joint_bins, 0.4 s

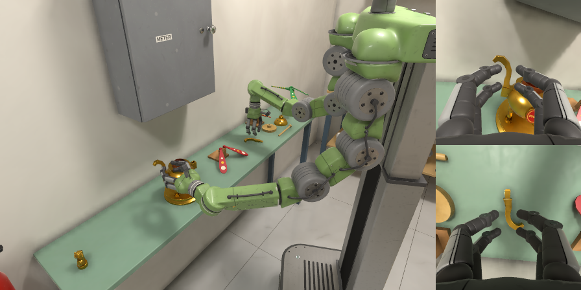R joints 34 -8 58 52 46 -129 -62, 442 -445 62, 0 0 -100, 27 96 0, 29, tips 18 -23 146, 18 22 146, -18 22 146, -18 -22 146. L joints 16 -8 45 49 109 -58 20, 681 168 186, 83 -56 0, -55 -82 17, 23, tips 18 20 146, 18 -19 146, -18 -20 146, -18 19 146. Torso joints 720. Base. Camera 269 969 788, 23 -84 -50, -97 -24 -4

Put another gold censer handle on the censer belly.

130 123 124 132 123 135 124 61 128 129 128 128 126 128 128 126 128 128 129 128 128 128 128 128 128 128 128 47 128 128 128 128 128 128 128 128 128 128 128 128 128 128 128 128
